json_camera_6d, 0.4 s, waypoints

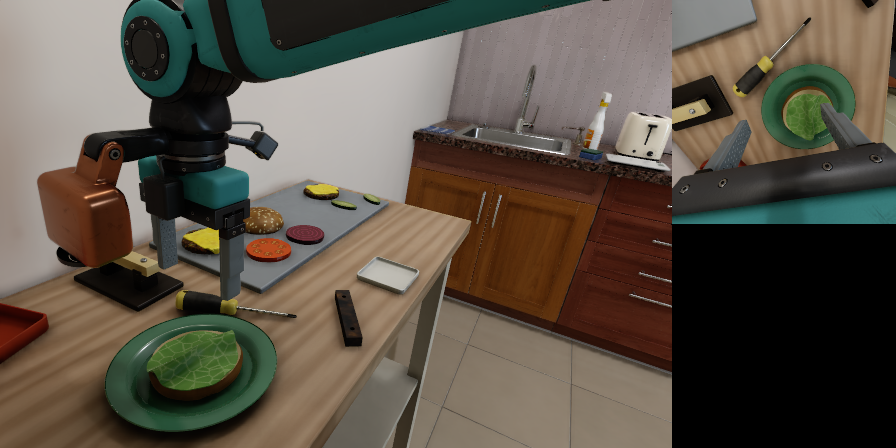R -152 52 448, -9 92 39, 85 28 -45, 89. Camera 331, 9 -92 -39
{"arm": {"position": [-0.152, 0.052, 0.448], "rotation": [0.525, -0.289, 0.800, 0.846, 0.278, -0.455], "gripper": 0.089}}

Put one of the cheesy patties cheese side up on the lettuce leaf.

{"arm": {"position": [-0.178, -0.002, 0.546], "rotation": [0.596, -0.261, 0.759, 0.798, 0.298, -0.524], "gripper": 0.105}}
